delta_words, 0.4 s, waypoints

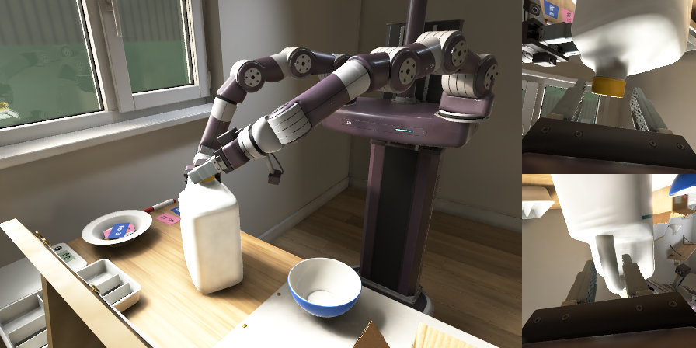R -166 362 748, 6 13 -99, 100 -1 6, 40. L -131 262 671, -81 51 29, -34 1 -94, 68. Camera 532, -1 38 92, 100 3 0

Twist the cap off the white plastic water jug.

R right 1 down 3 near 16 tipaway 0 L left 10 down 7 away 4 tipaway 0
